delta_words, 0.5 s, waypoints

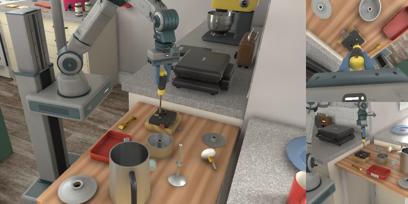R 45 429 933, -2 100 3, -89 -1 -45, 31. Base. Camera 1493, 1 49 87, 100 -3 0

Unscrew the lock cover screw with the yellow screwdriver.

R right 0 cw 61 close 9 B500500500
